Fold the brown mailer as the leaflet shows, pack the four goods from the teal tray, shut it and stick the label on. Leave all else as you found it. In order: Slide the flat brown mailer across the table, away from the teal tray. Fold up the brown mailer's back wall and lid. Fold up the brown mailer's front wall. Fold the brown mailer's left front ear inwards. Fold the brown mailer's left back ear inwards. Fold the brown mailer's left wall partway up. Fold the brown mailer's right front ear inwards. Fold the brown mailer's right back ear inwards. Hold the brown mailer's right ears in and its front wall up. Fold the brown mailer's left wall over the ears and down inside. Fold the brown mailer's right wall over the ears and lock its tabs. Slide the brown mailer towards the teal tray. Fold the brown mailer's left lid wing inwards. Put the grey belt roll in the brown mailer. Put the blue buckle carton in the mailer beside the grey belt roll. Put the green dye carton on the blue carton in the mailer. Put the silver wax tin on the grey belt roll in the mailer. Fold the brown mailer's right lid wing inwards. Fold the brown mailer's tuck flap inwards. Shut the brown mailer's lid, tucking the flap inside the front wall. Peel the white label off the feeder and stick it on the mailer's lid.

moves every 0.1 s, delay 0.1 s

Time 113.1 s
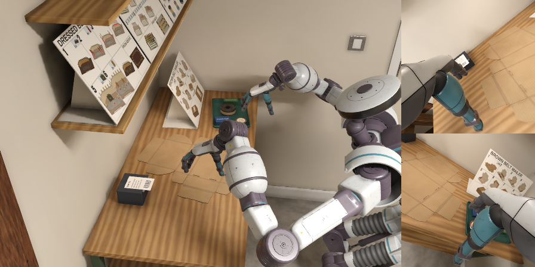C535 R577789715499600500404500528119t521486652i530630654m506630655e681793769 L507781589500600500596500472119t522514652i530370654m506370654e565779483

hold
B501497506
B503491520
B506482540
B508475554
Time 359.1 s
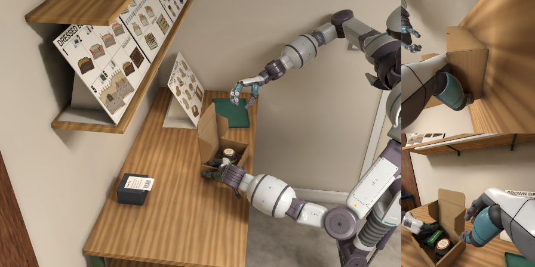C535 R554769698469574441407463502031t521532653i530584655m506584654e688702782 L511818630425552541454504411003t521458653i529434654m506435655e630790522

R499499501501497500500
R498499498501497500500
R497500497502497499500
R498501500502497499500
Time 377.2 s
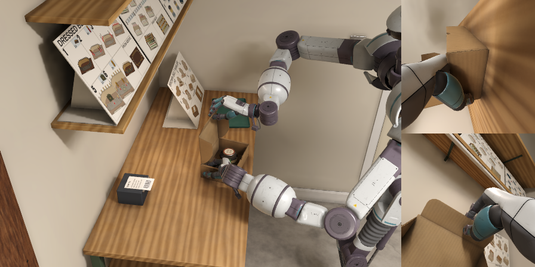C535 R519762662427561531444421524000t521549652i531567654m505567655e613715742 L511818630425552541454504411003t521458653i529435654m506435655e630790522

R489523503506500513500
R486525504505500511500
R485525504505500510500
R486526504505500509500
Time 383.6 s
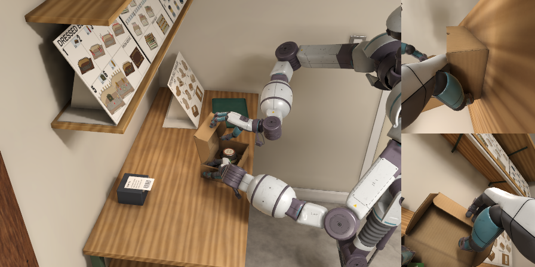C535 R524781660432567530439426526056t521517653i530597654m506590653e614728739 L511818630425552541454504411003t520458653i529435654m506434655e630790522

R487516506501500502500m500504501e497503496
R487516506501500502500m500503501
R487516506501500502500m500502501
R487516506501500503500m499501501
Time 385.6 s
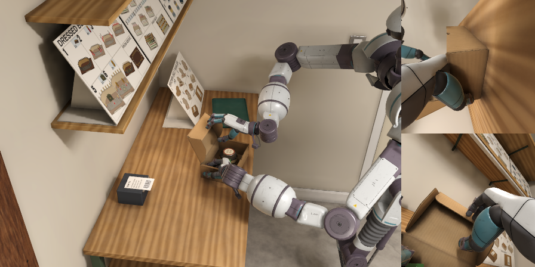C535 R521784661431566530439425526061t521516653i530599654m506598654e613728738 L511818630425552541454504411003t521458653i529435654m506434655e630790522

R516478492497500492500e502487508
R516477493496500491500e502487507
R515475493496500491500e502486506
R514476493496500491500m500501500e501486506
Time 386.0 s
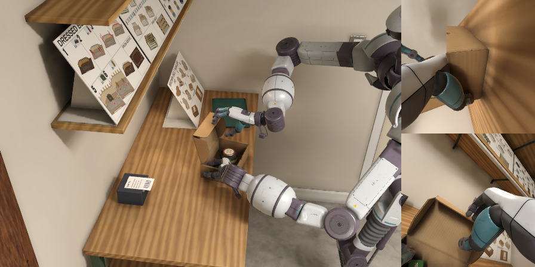C535 R529775658439575526431434529062t521516653i530599654m506598655e614723742 L511818630425552541454504411003t521458653i529435654m506434655e630790522

R514476494496501491500e500486505
R510483496497501493500
R504493498499500496500
R499500499
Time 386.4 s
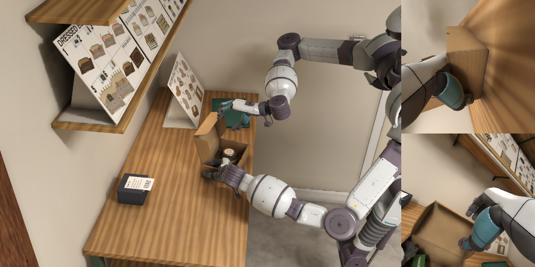C535 R535767656447582523425443533062t521516653i530599654m506599655e615718744 L511818630425552541454504411003t521458653i529435654m506434655e630790522

hold
hold
hold
R497500501499500496500t500501500m500499499 L500505500t503474491i500515493m501510495
R495499501497500493500t500504500i500496500m500495499 L500504500t501488497i500507497m500504498
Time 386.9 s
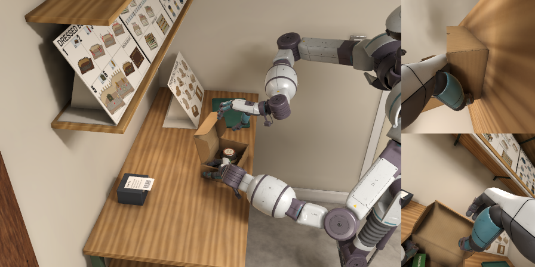C535 R534767656448582523424443532062t521516653i530599654m506599655e615717744 L511818630425552541454504411003t521458653i529435654m506434655e630790522

R493497501496501491500t500508500i500493500m500492500 L500503500501500501500t500501500i499500500m499500500
R494497501496501491500t500510500i500490500m500495500 L500502500i499499500m500499500
R494497501496500491500t500504500i500496500m500496500 L500500500
R494497501496500491500t500503500i500496500m500496500 L500499500t500500499i500499500m501499500
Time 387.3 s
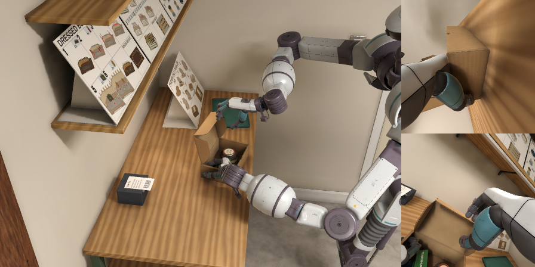C535 R533766656457588519419453535048t521523653i530592654m506592654e615716744 L512818630425552541454504411007t520460653i529433654m505433655e630790522

R494497502496500491500t500498500i500501500m500501500e500491502 L500498500500500501500t500501500i500498500m500498500
R494497501496500491500t501505499i500496500m500499500e500490501 L500498500t500505500i500493500m500493500
R494497502496500490500t500501500i500500501m500499500e500491501 L502497499t500508500i500487500m500487499
R492497501495500489500t500502500i500499500m500499500e500492500 L504497499t501509500i500486500m500486499
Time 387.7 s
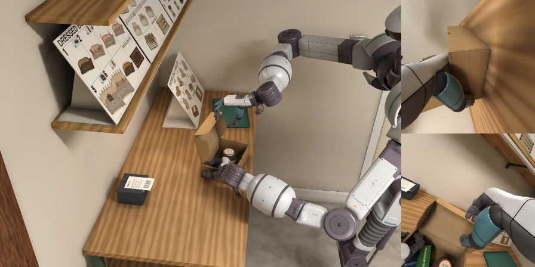C535 R531765656468594514414465537044t521525653i530590654m506591654e615712745 L511817630425551541454504411011t521462653i529430654m506430655e630790522

R490497503494500486500t501511498i500494498m500496499 L506498497t501509500i500488500m500488499
R488495503493500485500t500500501i500499500m500499500 L506495497t501505500m500493500
R487495504493500483500t500503500i500497500m500499500 L507495495t500501500
R486496503493500483500t499495501i500503501 L509496495t500498500
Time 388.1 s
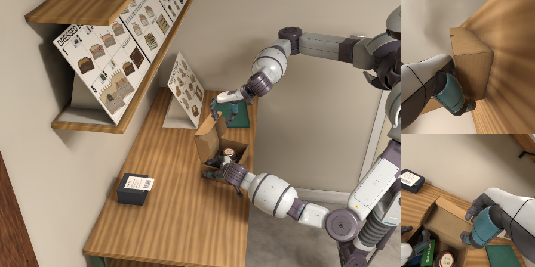C535 R528763657486599506409485539033t522533652i530585654m506588654e615709745 L513815629424551541454504411037t521472653i529415654m506415654e631790520

R485494503493500483500 L509495495
R486495503493500483500 L509495496500500499500
R486495503492500483500e490493490 L508495496
R486496503492500483500 L508494495
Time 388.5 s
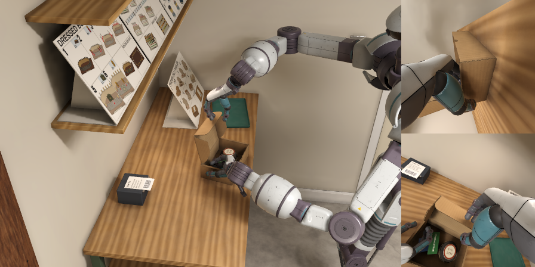C535 R523761657510599497409511539039t521528653i530588654m506588654e611707742 L517812627424551541454504411036t522471653i529414654m506414654e633790516

R485496503493500484500 L509493493
R486497504494500486500 L509491489
R485499504496500490500 L509487481
R485502505497500493500 L510483473
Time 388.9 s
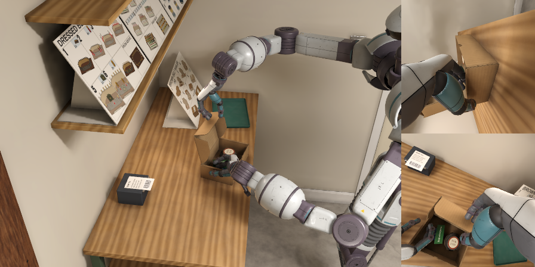C535 R518759658532594486414535537039t521528653i530588654m506588654e607706737 L520809624425552541454504411036t522471653i529414654m506414654e635789512

R485505506 L512479465
R485506507 L512476460i501501500
R484507507 L512474457
R485506506 L511475459
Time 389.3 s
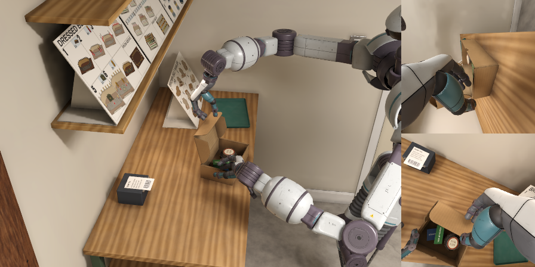C535 R512760661539591484416542535039t521528653i530588654m506588654e604706733 L525801611425552541455504411036t522471653i529414654m506414654e640786500

R490505504 L507485474
L503495490
hold
hold
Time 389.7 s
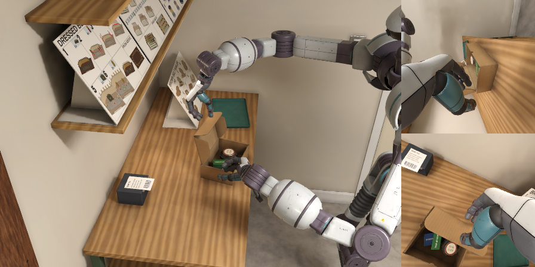C535 R508761662538591484416541536039t521528653i530588654m506588654e603707731 L528794600425552541454504411036t522471653i530414654m506414654e644781491

hold
hold
hold
R501500499 L500501499
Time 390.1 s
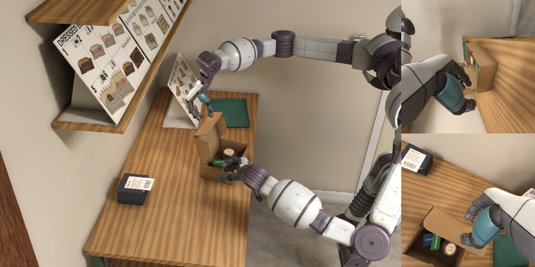C535 R508761662538591484416541536039t521528653i530588654m506588654e603707731 L528794600425552541454504411036t522471653i530414654m506414654e644781491

hold
hold
hold
hold
R493506503
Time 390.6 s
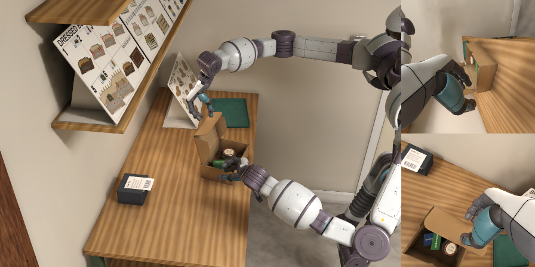C535 R508761662538591484416541536039t521528653i530588654m506588654e603707731 L528794600425552541454504411036t522471653i530414654m506414654e644781491

R488512506e496501494
R491517504500499499500
R499517500499499498500 L499500500
R507515497498500496500
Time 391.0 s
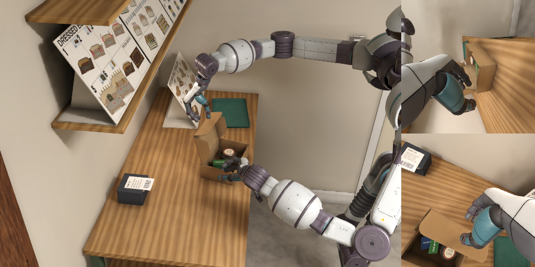C535 R505765664539591484416542535039t521528653i530588654m506588654e602708729 L528794600425552541454504411036t522471653i530414654m506414654e644781491

R512512496498501495500
R514508495498500495500
R514509494498500494500
R514510494498500495500
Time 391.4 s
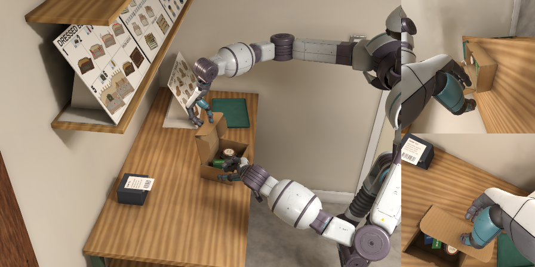C535 R509770662544588482419548534040t521528653i530588654m506588654e602711729 L528794600425552541454504411036t522471653i530414654m506414654e644781491

R514510493
R515510493500500502500
R515509492502500505500t501500500
R516509493503500508500e509500514
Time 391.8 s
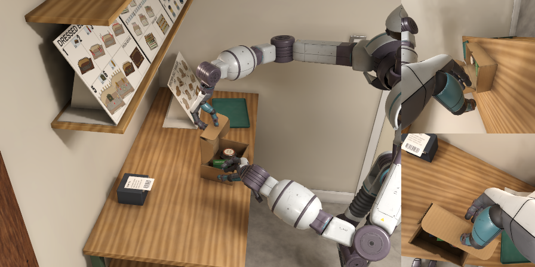C535 R515774659547586480421551533040t521528653i530588654m506588654e604713731 L528794600425552541454504411036t522471653i530414654m506414654e644781491

R517508492504500510500
R518508492506500513500
R519506492507500515500
R520507492507500517500
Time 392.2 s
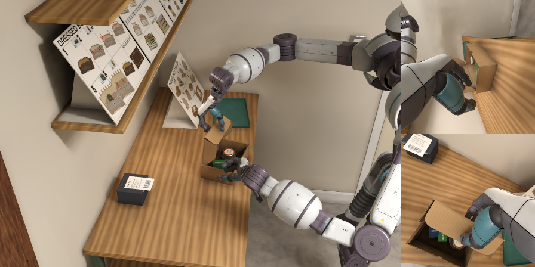C535 R521777656535593486415537536040t521527653i530588655m506588654e608714736 L528794600425552541454504411036t522471653i530414654m506414654e644782491

R520507492507500517500
R520509491507499517500t500501500
R519511492507499517500
R519513492507500517500e506509504
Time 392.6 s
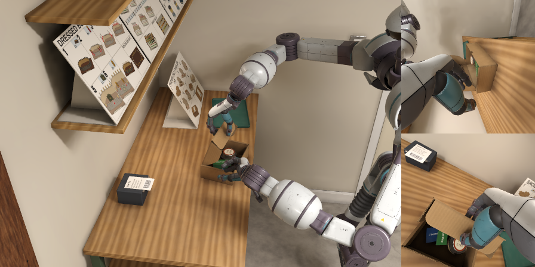C535 R528780654512599496409512539041t522527653i530589655m506589654e612716741 L528794600425552541454504411036t522471653i530414654m506414654e644782491

R519514492507500517500e503510501
R518515492507500517500t500502500m499500501e502513498
R517517493507500517500e501517496
R515517493507500517500i500499500e500518493
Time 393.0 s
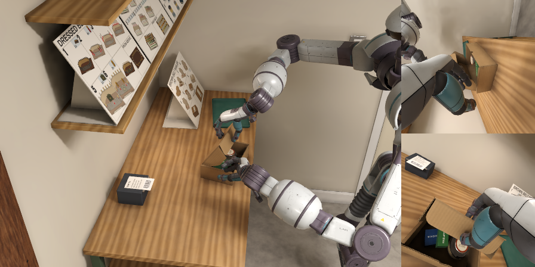C535 R536786650485599506409483538041t522527653i530589655m506589655e614721742 L528795600425552541454504411036t522471653i530414654m506414654e644782491

R515518494507500516500m500498500e499519492
R509512496505500511500i500498500
hold
R499501500
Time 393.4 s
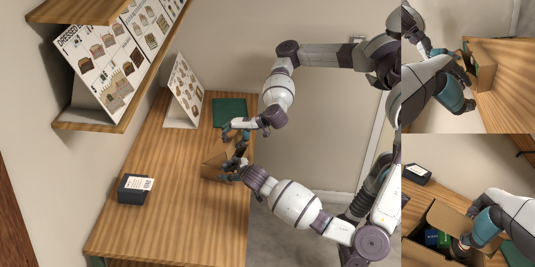C535 R540790649467594514414465536041t521528653i530589655m505589655e614726740 L528795600425552541454504411036t522471653i530414654m506414654e644782491

Rm501498499
hold
R502504498502500503500
R507511495504500509500i500498499
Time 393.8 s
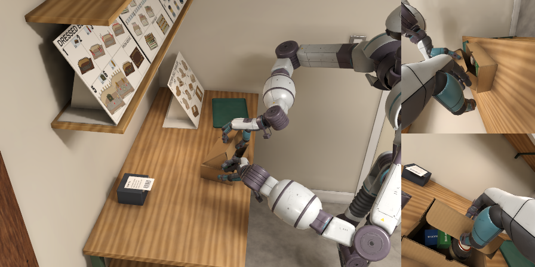C535 R539790649467593514414464536040t521528653i530589655m506589655e614726740 L528794600425552541454504411036t522471653i530414654m506414654e644782491

R512517492506500513500
R512518492506500515500e495520484
R509514493504500512500
R507511495502500505500m500498499
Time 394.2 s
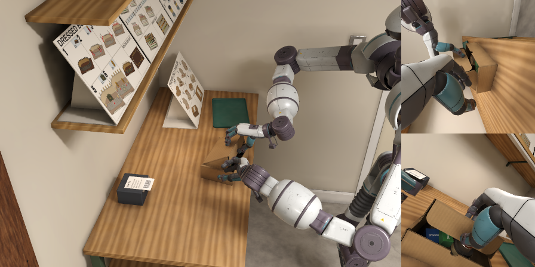C535 R542795647453586520421449533040t521528653i530589654m506589655e613733736 L528795600425552541454504411036t522471653i530414654m506414654e644782491

R505506496499500496500i500497500
R502501498495501489500
R500498499493501484500e503490509
R501499499493500482500
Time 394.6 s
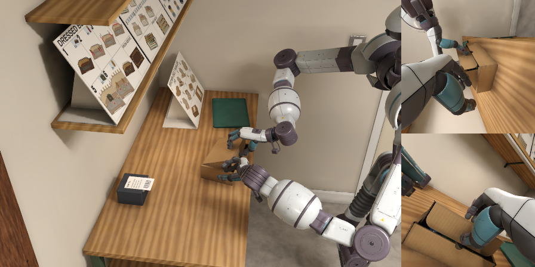C535 R544798646455587520420451534040t521528653i530588654m506589654e613735735 L528794600425552541454504411036t522471653i530414654m506414654e644782491

R501499499493500482500
R503502499492500482500i501499500m500497500e503491508
R503502499492500483500t500499500
R503503499492500483500i500501500
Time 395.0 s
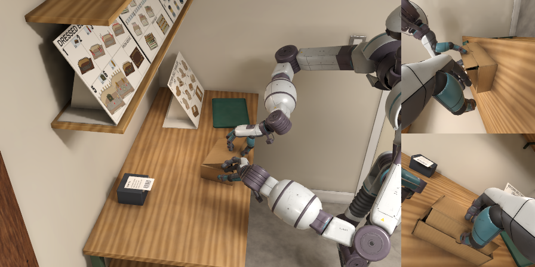C535 R546798645478597510411476538038t521529653i530586654m506589654e614731738 L528794600425552541454504411036t522471653i530414654m506414654e644782491

R504505499492500482500
R504506499492500482500i499502500m499499500
R503507499493500484500e501496503
R503509499494500486500e500497501
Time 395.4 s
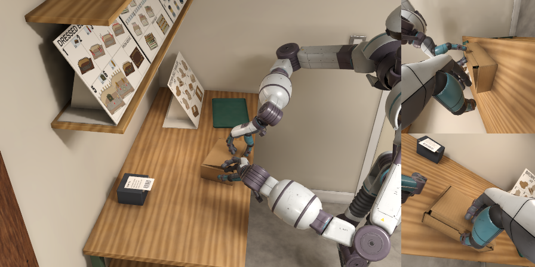C535 R549800644502600499408502540039t521528653i530588654m506586654e615729740 L528794600425552541454504411036t522471653i530414654m506414654e644782491

R502510499496500490500m500501500
R501509499498500495500m501502500
R501506500499500498500
hold
